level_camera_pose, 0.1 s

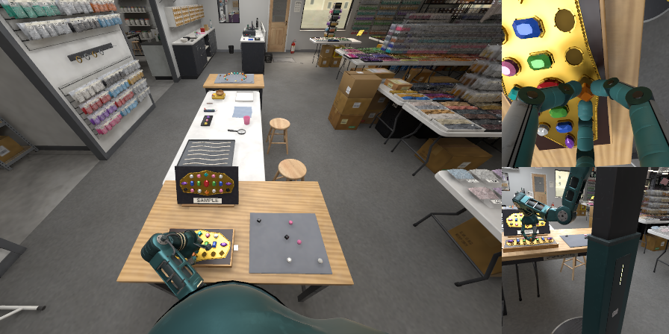R -247 772 243, 0 100 0, -64 0 -77, 15, tips 0 -14 152, 14 8 152, -15 9 152. Base. Head -19 45. Camera 833, 0 71 71, 100 0 0
R438693311500600500436500423015t500500500i500500500m500500500 B500500500 E500500

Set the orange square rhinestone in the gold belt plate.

R438696311500600500438500422001t500509496i486494493m514493493
